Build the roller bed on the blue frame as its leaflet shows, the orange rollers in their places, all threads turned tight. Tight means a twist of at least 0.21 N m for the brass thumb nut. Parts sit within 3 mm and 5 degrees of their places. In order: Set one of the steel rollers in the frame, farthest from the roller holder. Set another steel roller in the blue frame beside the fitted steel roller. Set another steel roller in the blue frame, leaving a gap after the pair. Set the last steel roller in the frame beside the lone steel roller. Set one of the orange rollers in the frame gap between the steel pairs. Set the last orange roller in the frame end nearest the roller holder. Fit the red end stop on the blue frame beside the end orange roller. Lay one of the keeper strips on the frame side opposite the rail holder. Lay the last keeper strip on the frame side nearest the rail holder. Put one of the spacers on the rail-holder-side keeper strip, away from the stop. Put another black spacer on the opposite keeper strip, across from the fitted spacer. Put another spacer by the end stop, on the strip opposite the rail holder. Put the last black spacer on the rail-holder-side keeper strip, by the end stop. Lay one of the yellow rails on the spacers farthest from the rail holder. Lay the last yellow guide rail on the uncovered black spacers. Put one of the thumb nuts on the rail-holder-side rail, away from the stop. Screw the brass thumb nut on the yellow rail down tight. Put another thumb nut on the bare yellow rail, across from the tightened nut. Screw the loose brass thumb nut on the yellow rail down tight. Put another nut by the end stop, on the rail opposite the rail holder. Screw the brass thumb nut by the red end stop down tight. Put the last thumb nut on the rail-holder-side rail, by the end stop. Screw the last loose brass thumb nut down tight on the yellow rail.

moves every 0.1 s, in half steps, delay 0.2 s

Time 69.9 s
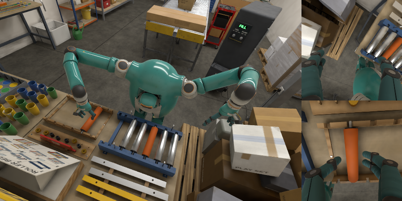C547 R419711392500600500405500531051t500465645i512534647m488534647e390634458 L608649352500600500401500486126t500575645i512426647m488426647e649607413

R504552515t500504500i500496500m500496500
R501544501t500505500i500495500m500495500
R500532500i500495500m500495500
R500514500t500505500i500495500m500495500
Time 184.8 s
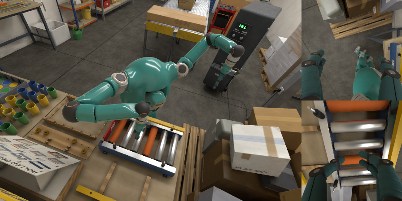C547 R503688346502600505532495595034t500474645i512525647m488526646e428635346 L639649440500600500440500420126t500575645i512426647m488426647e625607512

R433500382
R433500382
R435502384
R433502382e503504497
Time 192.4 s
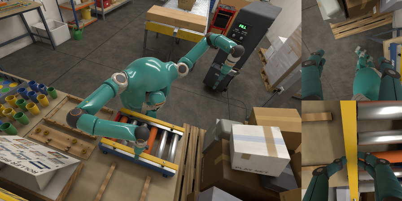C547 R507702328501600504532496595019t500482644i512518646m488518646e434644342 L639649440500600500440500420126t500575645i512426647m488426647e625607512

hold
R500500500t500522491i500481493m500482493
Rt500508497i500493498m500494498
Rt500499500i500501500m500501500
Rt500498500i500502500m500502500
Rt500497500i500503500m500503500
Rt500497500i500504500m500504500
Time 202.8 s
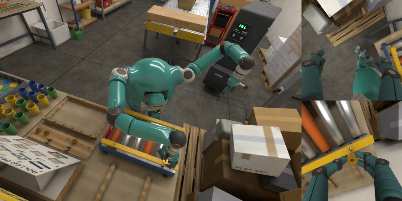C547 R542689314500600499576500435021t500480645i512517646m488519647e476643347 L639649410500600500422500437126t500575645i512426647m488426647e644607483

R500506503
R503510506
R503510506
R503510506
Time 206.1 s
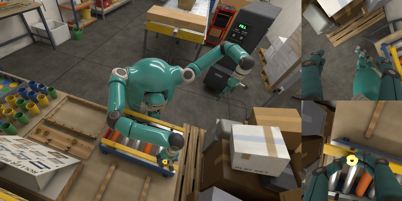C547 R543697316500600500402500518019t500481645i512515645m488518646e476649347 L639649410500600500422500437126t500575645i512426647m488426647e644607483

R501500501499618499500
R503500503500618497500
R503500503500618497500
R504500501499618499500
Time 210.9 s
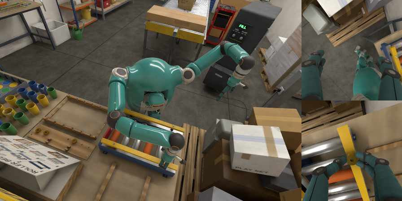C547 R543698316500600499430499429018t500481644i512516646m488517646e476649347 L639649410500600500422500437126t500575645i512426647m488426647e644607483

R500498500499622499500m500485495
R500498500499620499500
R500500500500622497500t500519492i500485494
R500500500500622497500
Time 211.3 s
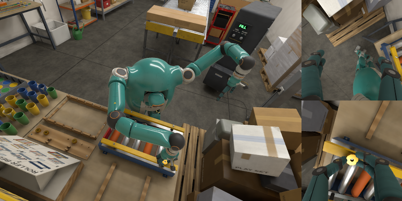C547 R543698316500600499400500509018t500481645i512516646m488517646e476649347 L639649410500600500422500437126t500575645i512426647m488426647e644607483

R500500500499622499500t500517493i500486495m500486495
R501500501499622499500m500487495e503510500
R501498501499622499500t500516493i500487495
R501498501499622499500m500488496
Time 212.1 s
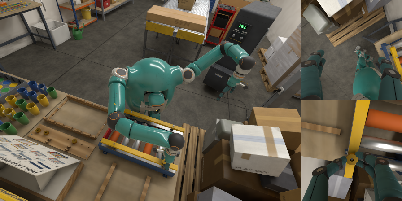C547 R542698316500600499531501595019t500481645i512516646m488517646e476651347 L639649410500600500422500437126t500575645i512426647m488426647e644607483

R503498500499622499500
R503498500499622499500
R503498500499612499500t500513495i500490496m500491497
R503498500499574499500t500505499i500497499m500497499
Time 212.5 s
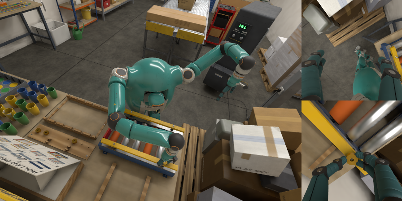C547 R542698316500600500593500536019t500480645i512516646m488516646e477652347 L639649410500600500422500437126t500575645i512426647m488426647e644607483

R501498499500530500500t500499500i500501500m500501500
R501498499500506500500t500498500i500503500m500503500
Rt500498499i500504500m500504500
Rt500497499i500505500m500505500
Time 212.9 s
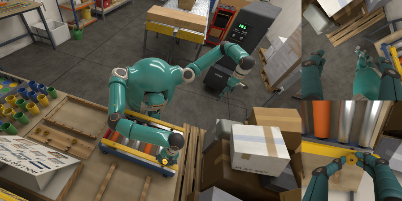C547 R543698316500600500600500492022t500478646i512517646m488517646e477652347 L639649410500600500422500437126t500575645i512426647m488426647e644607483

Rt500496499i500506500m500506500
Rt500496500
Rt500499501i500504501
R500500500500502500500m500502501
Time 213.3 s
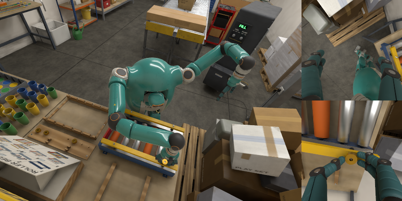C547 R543697316500600499600500492031t500474645i512522646m488523646e477652347 L639649410500600500422500437126t500575645i512426647m488426647e644607483

R500500500500496500500
R500500500500452500500
R500500500501406501500
R500500500501384501500e500502500
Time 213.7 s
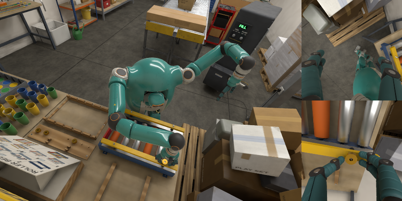C547 R543698316500600499600500497034t500474646i512525647m488525647e477652347 L639649410500600500422500437126t500575645i512426647m488426647e644607483

R500500500501380501500
R500502500501378501500
R500498500500378500500
R500500500500378500500
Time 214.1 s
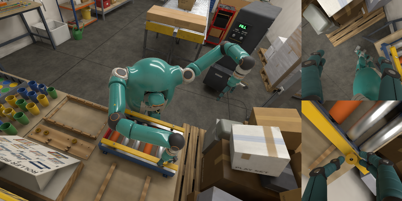C547 R543698316500600500569500573034t500474646i512525647m488525647e477652347 L639649410500600500422500437126t500575645i512426647m488426647e644607483

R500500500500378503500
R500500500500378503500
R500500500501378501500
R500500500501378501500
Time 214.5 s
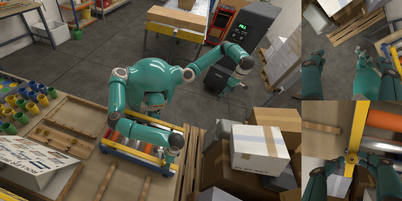C547 R543698316500600499486501599034t500474646i512525647m488525647e477650347 L639649410500600500422500437126t500575645i512426647m488426647e644607483

R500500500500380500500
R500500500500378500500
R500500500501378501500
R500500500501378501500
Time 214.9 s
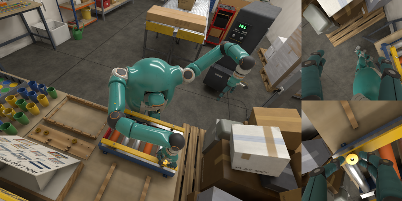C547 R543698316500600499414501551034t500474646i512525647m488525647e476649347 L639649410500600500422500437126t500575645i512426647m488426647e644607483

R500500500501378501500
R499500499499378501500
R500498500500378500500
R500498500501378501500
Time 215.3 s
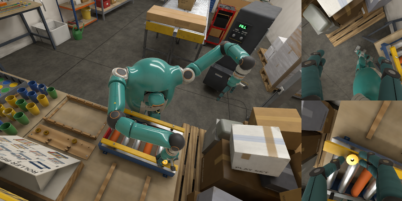C547 R543698316500600500407500464034t500474646i512525647m488525647e476648347 L639649410500600500422500437126t500575645i512426647m488426647e644607483

R500500500501378501500
R500500500501378501500
R500500500501378501500t500505500i500495500m500495500
R500500500500378500500t500506500i500494500m500494500
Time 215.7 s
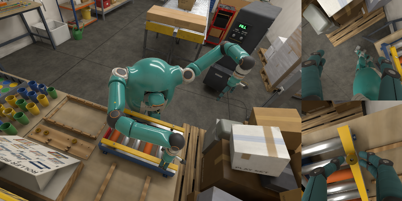C547 R543698316500600500469500405034t500474646i512525647m488525647e476648347 L639649410500600500422500437126t500575645i512426647m488426647e644607483

R500502500500378500500m500494500
R500500500501378501500t500501500i500494500m500494500
R499500499500396503500t500508497i500495498m500495498
R500500500500478500500t500517494i500490496m500490496
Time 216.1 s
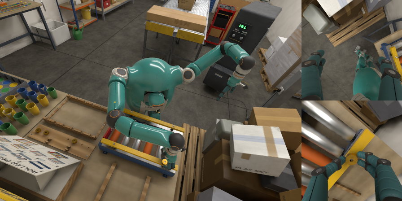C547 R543698317500600500555500417025t500477646i512520647m488520647e476647347 L639649410500600500422500437126t500575645i512426647m488426647e644607483

R500500500499566499500t500519492i500489495m500489495
R501498499499612499500t500517493i500491496e501508499
R501498499499622499500t500518492i500489496m500488495
R501498499499624499500
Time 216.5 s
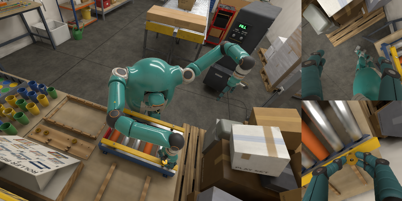C547 R543698317500600499554499416019t500480645i512516646m488517646e476648347 L639649410500600500422500437126t500575645i512426647m488426647e644607483

R501498499499624499500t500519492m500487495
R501498499499622499500i500488495
R501498499499622499500
R501498499499622499500
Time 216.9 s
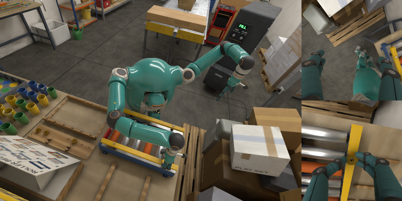C547 R543698317500600500468500405019t500481645i512516645m488517646e476648347 L639649410500600500422500437126t500575645i512426647m488426647e643607483

R501498499499622499500t500517493i500489496m500488496
R500498500499622499500t500519492i500488495m500487495
R500498500499622499500
R500498500499622499500t500516494i500490496m500489496
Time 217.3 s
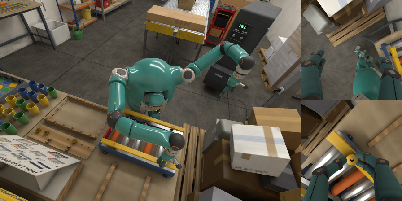C547 R543698316500600500406500466019t500481645i512516646m488517646e476649347 L639649410500600500422500437126t500575645i512426647m488426647e643607483

R500498500499622499500t500512495i500493497m500492497e501508501
R500498500499620499500
R500498500499622499500i500492497
R500498500499622499500i500491497m500490497
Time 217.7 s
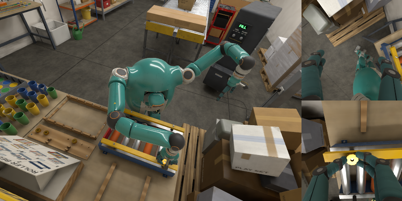C547 R543698316500600499414500552019t500481645i512517646m488518646e476650347 L639649410500600500422500437126t500575645i512426647m488426647e644607483

R501498501500622497500
R501498501500622497500
R501498501499622499500t500514494i500490496m500489496
R501498501499622499500t500516493i500488495m500488495
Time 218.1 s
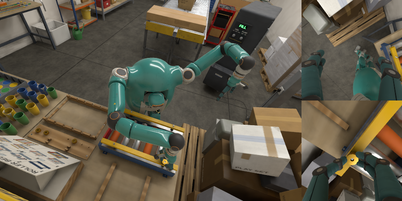C547 R543698316500600500487500599019t500481645i512517646m488518646e476651347 L639649410500600500422500437126t500575645i512426647m488426647e644607483

R501498501499622499500t500518492i500487495m500486495
R501496501499620499500t500520491i500486494m500486494
R504496501499620499500t500515494i500489496m500489496e506510500
R504496501499622499500t500505498i500496499m500496499
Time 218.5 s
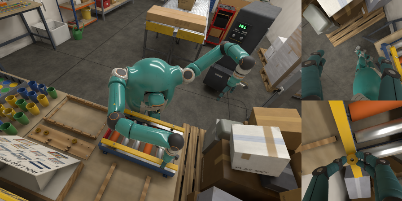C547 R542698316500600499569501573019t500481645i512517645m488517646e476651347 L639649410500600500422500437126t500575645i512426647m488426647e644607483

R503496500500606497500t500499500i500501500m500501500
R503496500500524500500t500498500i500503500m500503500
R501498499501434501500t500498500i500504500m500504500
R500500500501388501500t500498499i500504500m500504500
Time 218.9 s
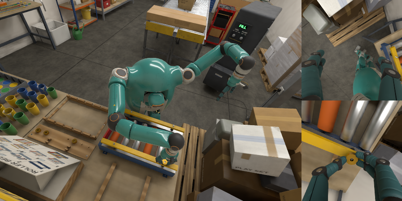C547 R543698316500600500600500505022t500478645i512517645m488518646e477653347 L639649410500600500422500437126t500575645i512426647m488426647e643607483

R500502500501380501500m500503500
R500500500500378500500t500499499
R500500500500378500500t500499500i500502500m500502500
R500500500500378503500t500498501i500503501m500502501
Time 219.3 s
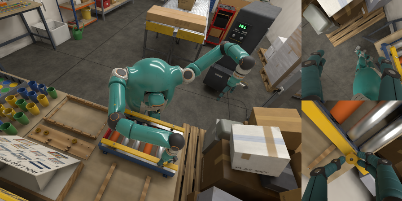C547 R543698316500600500567500574028t500476645i512521646m488522646e476651347 L639649410500600500422500437126t500575645i512426647m488426647e644607483

R500500500500380503500m500502501
R500500500501380501500m500502501
R500500500501378501500
R500500500501378501500i500501500
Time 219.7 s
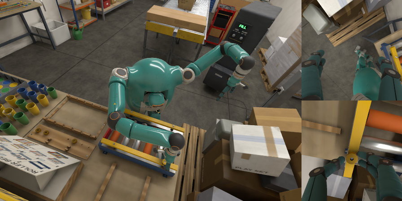C547 R543698316500600499484501599033t500474645i512524646m488524646e476650347 L639649410500600500422500437126t500575645i512426647m488426647e644607483

R500500500501380501500
R499500499500380500500
R499500499500380500500
R500500500501378501500
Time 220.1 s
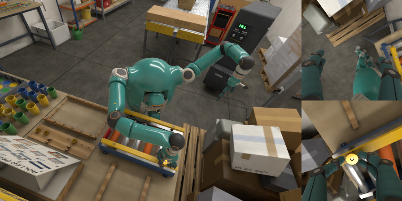C547 R543698316500600500413500550033t500474646i512525646m488525647e476649347 L639649410500600500422500437126t500575645i512426647m488426647e643607483

R501500501501378501500
R501500501501378501500
R500500500500380500500
R499500499500380500500
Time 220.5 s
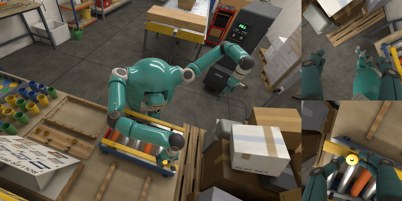C547 R543698316500600500407500463034t500474646i512525646m488525647e476648347 L639649410500600500422500437126t500575645i512426647m488426647e643607483

R499500499501378501500
R500500500500376503500
R501500501500380500500
R500500500501378501500
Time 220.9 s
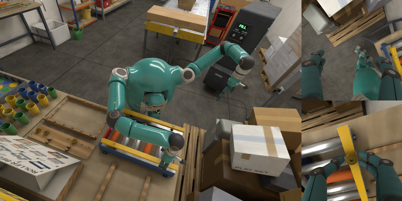C547 R543698316500600500470500405034t500474646i512525646m488525647e476648347 L639649410500600500422500437126t500575645i512426647m488426647e643607483

R500500500501378501500t500504500i500496500m500495500
R500500500501378501500t500505500i500495500
R500500500501388501500t500505500m500495500
R500500500500428500500t500505500i500495500m500495500
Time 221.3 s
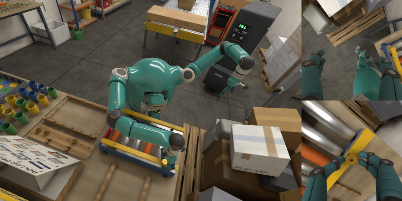C547 R543698316500600500555500417030t500476646i512523646m488523647e476647347 L639649410500600500422500437126t500575645i512426647m488426647e643607483

Rt500501500i500500501m500499500
Rt500508497i500495498m500495498
Rt500517493i500490496m500488495
R500500497500508500500t500523490i500485494m500484494
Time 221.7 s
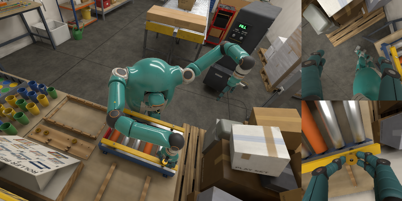C547 R543698317500600500585500448024t500478646i512519647m488519647e476647347 L639649410500600500422500437126t500575645i512426647m488426647e643607483

R501500499500550500500t500522490m500484494
R501498499499594499500t500523489i500488495m500483493
R500498497499618499500t500522490e501506501
R500498497499622499500
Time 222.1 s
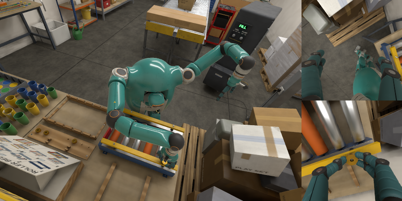C547 R543698317500600500570500429019t500480645i512515645m488518646e476647347 L639649410500600500422500437126t500575645i512426647m488426647e643607483

R500498497499624499500
R500498497499624499500
R501498499499622499500
R500498500499622499500
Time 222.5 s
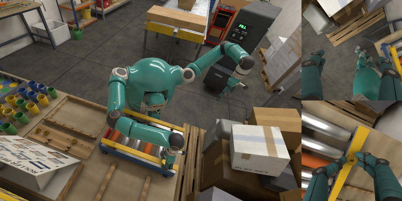C547 R543698316500600499490499401019t500480645i512515645m488518646e476648347 L639649410500600500422500437126t500575645i512426647m488426647e644607483

R500498500499622499500
R500498500500622497500t500516493i500492497m500487495
R500498500500622497500t500515495i500493498m500488496
R500498500499622499500
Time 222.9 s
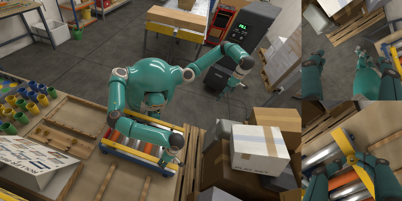C547 R543698316500600499416499446019t500481645i512515645m488518646e476649347 L639649410500600500422500437126t500575645i512426647m488426647e644607483

R500498500500622500500t500515494i500492497e503508500
R500498500499620499500
R501498501499622499500
R501498501499622499500t500513495i500492497
